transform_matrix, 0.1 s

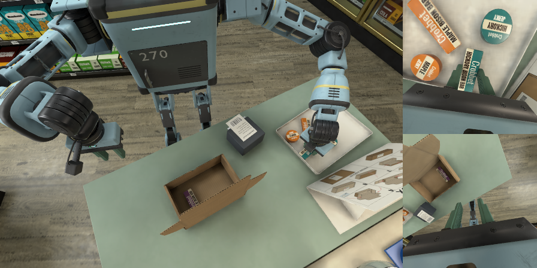R 442 -169 1159, 0 1 -100, 0 -100 -1, 35. L 367 518 802, -9 15 -98, 86 52 0, 35. Base. Camera 709 73 1703, -47 0 -88, 12 99 -7
right matrix: 1.000 0.000 -0.001 0.442 0.000 -1.000 0.008 -0.169 -0.001 -0.008 -1.000 1.159; gripper: 0.035
left matrix: -0.508 0.857 -0.089 0.367 0.843 0.516 0.155 0.518 0.178 0.003 -0.984 0.802; gripper: 0.035
base: 0.000 0.000 0.000

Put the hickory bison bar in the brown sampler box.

left matrix: -0.504 0.859 -0.089 0.368 0.845 0.512 0.155 0.517 0.178 0.003 -0.984 0.822; gripper: 0.032
